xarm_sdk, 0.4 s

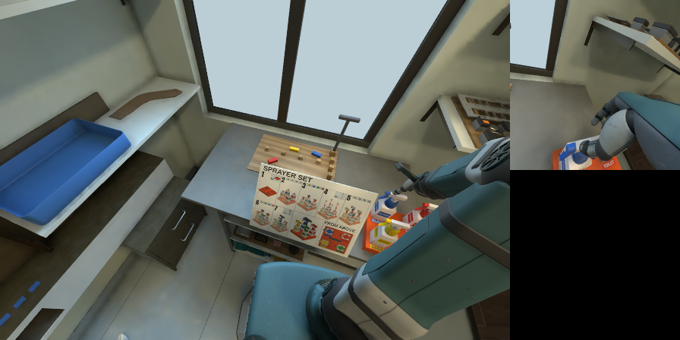R 483 -279 224, 20 14 -97, 59 -81 0, 20, tips 15 22 125, 15 71 126, 6 44 74. Base. Camera 13 187 825, 60 11 -79, 19 -98 0
arm.set_servo_cartesian([483.1, -278.6, 223.9, 179.7, -14.0, 36.1])
arm.set_gripper_position(177)
arm.move_thumb(14.7, 22.5, 124.6)
arm.move_index(15.4, 71.4, 125.6)
arm.move_middle(6.3, 43.6, 73.8)
base.move(0.0, 0.0, 0.0)

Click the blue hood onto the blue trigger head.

arm.set_servo_cartesian([555.0, -223.8, 244.6, 180.0, -13.4, 46.0])
arm.set_gripper_position(176)
arm.move_thumb(14.3, 22.6, 124.6)
arm.move_index(15.5, 72.1, 125.6)
arm.move_middle(6.2, 43.7, 74.0)
